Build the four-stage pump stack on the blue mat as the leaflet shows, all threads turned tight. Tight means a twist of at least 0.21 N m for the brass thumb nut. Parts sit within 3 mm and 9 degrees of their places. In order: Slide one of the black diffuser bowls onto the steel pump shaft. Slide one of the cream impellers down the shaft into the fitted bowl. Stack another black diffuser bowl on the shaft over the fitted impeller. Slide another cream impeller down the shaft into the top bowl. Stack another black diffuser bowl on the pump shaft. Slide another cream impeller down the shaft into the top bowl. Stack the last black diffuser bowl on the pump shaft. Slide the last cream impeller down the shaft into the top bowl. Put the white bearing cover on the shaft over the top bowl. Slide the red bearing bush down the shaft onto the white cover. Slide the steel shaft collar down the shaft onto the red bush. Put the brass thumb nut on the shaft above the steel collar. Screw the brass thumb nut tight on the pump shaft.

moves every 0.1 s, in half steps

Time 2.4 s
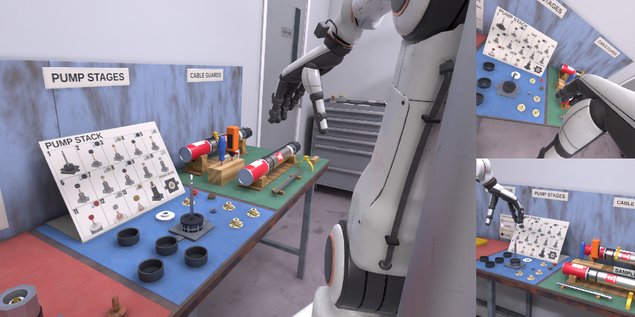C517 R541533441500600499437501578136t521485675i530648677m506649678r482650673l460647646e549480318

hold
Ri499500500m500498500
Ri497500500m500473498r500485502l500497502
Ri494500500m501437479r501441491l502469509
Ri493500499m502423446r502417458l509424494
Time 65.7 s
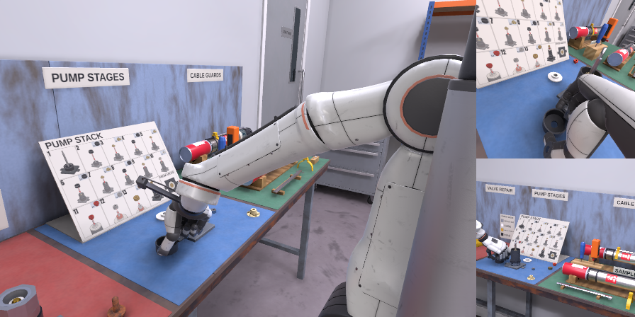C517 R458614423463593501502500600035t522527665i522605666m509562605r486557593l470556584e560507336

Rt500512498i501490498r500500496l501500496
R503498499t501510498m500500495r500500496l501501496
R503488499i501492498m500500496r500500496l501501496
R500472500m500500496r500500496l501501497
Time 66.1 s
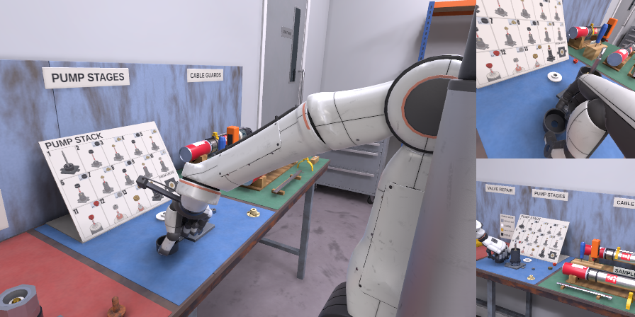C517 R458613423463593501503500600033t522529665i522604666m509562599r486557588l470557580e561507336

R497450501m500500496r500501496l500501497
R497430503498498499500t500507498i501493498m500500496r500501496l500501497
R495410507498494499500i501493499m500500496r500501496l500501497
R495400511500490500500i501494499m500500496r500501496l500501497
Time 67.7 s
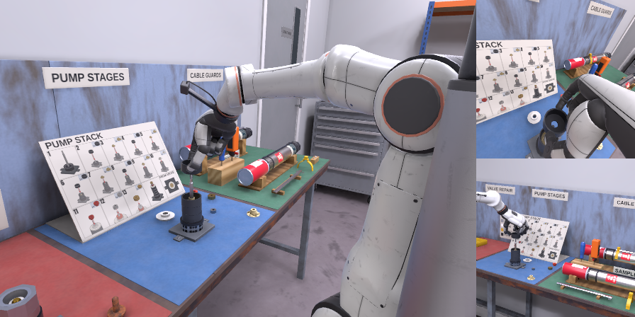C517 R470568450463593494485500599034t522529664i522604665m509564589r486561580l469559572e558507333

Rt501505499
hold
hold
hold
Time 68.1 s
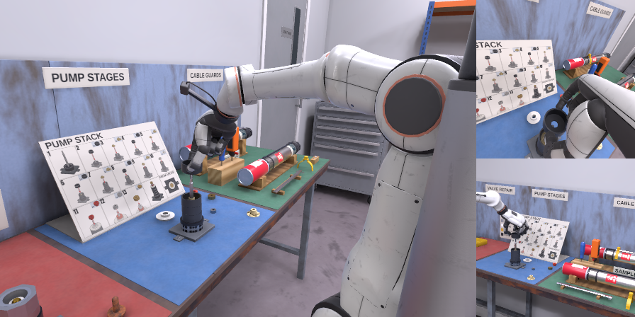C517 R471568450463593495485500599034t522529664i522604665m509564589r486561580l469559572e558507333

R499502497501500498500
R497506497
R498520499499500497500
R502532501
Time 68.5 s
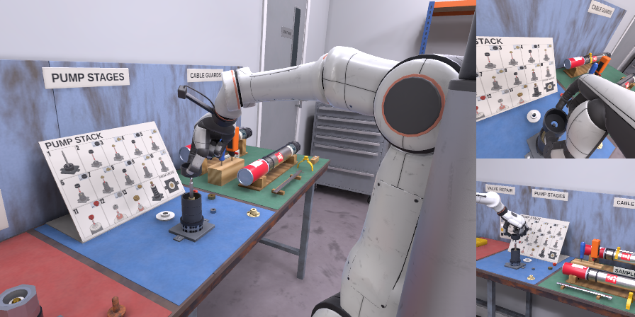C517 R470570450464593495485500599034t522529664i522604665m509564589r486561580l469559572e558507334

R502538501
R502538501
R501544498
R501550498
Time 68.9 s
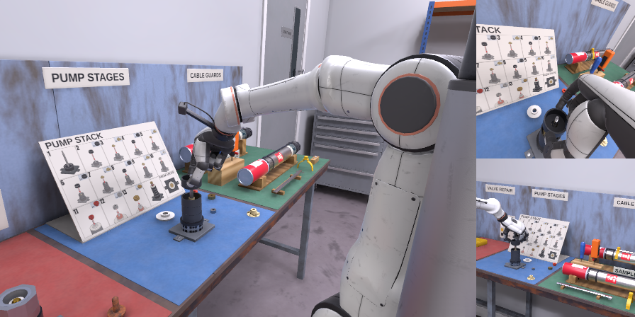C517 R470580450465593494485501599034t522529664i522604665m509564589r486561580l469559572e557507335

R503546499
R502538501
R500522500
hold
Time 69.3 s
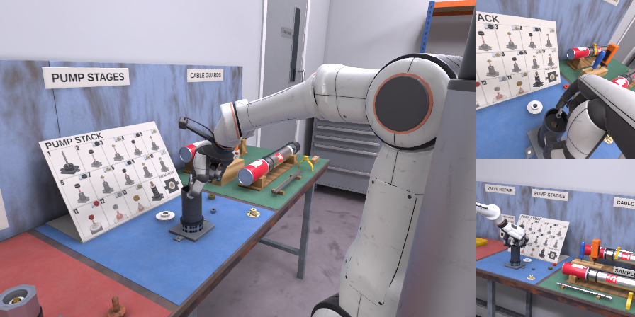C517 R470587450464593494485500599034t522529664i522604665m509564589r486561580l469559572e557507336

R503500499
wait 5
Rt500503499i500498499
Rt500501500i500499500
Rt500499502i500501502
Rt500499503i500501504
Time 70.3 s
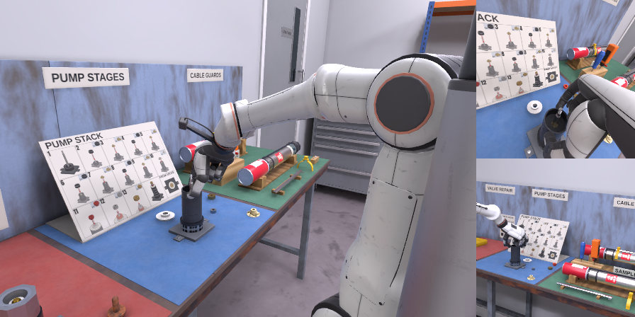C517 R470588450465593494485500599036t522528665i521606666m509564589r486561580l469559572e557507336

Rt500498505i500501505
Rt500497507i500502506
R500498500t499493507i500503505m500499503r500499502l500499502
Rt499496504i500503503m500498509r500496505l501497504
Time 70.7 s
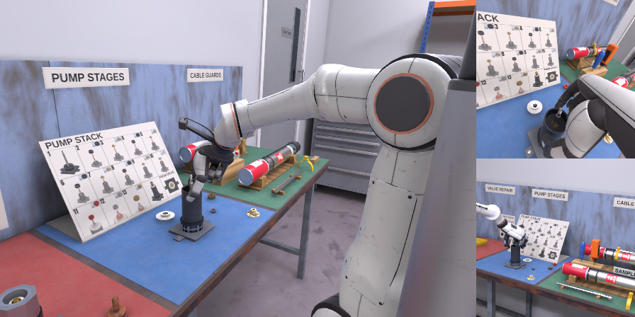C517 R470588450465593494485500599043t521522673i521609674m509564591r486560581l469559574e557507336

Rt500499501m500497511r500495507l501497508
Rm500499510r500498508l500499505
R502494501t500501499i500501500m500500507r500500506l500499503
R504486500t500501499r500501505l501500502
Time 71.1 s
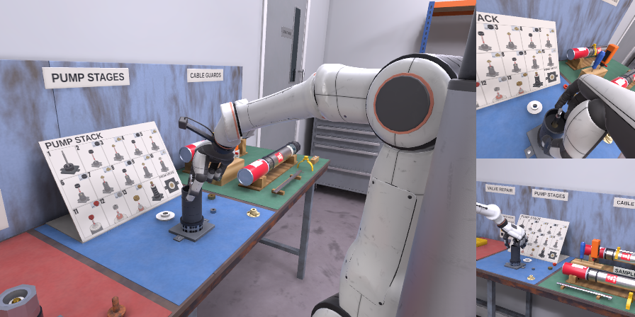C517 R470587450465593494485500599042t521523673i521610674m509562604r486557590l469556580e557507336

R514474502t500503497i500496492m500500503r500500505l501499505
R529466508t501507490i502490482
R546468515t502511482i502489484
R562478522t502509486i502490492
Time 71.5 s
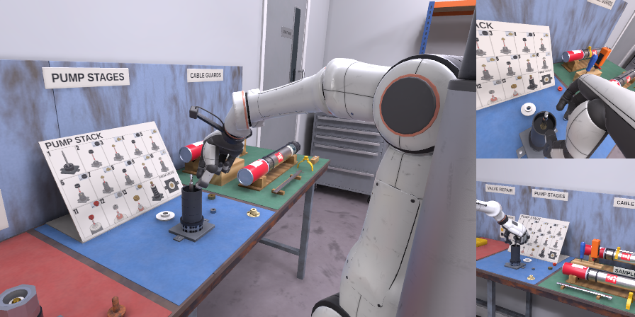C517 R478581452464593494485500599026t523533659i523599657m509562606r486557594l470555585e558507333

R575492529t501508492i501490498
R580512536502500501500t501506498i501495500
R581532539i501496500
R576546541t500504500i500498500
